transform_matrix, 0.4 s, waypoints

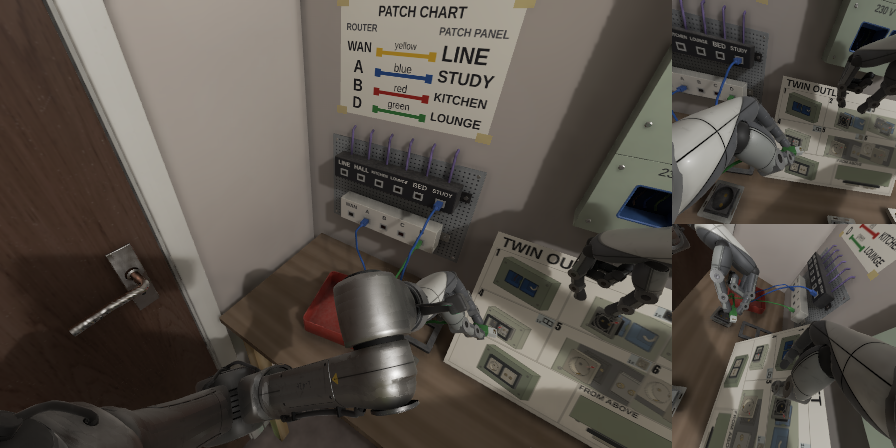R 537 -248 1068, 0 -10 -99, 59 80 -8, 11, tips 15 31 134, 16 70 136, 7 47 80, -11 43 71. L 478 -91 1014, 5 -72 -69, -100 -6 -2, 1, tips 17 -39 134, 17 -62 135, 7 -49 67, -11 -46 60. Base. Head 19 37. Camera 137 27 1429, 76 26 -60, 32 -95 0
right matrix: -0.807 0.590 0.002 0.537 0.587 0.803 -0.101 -0.248 -0.061 -0.081 -0.995 1.068; gripper: 0.011; thumb: 0.015 0.031 0.134; index: 0.016 0.070 0.136; middle: 0.007 0.047 0.080; ring: -0.011 0.043 0.071
left matrix: 0.027 -0.998 0.053 0.478 -0.690 -0.057 -0.722 -0.091 0.723 -0.017 -0.690 1.014; gripper: 0.001; thumb: 0.017 -0.039 0.134; index: 0.017 -0.062 0.135; middle: 0.007 -0.049 0.067; ring: -0.011 -0.046 0.060
base: 0.000 0.000 0.000
head: 0.331 0.642

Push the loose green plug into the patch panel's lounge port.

right matrix: -0.807 0.590 0.002 0.537 0.587 0.803 -0.101 -0.248 -0.061 -0.080 -0.995 1.068; middle: 0.007 0.047 0.079
left matrix: 0.362 -0.851 0.380 0.537 -0.591 -0.525 -0.613 -0.056 0.721 -0.003 -0.693 1.078; gripper: 0.000; thumb: 0.021 -0.073 0.118; index: 0.024 -0.029 0.118
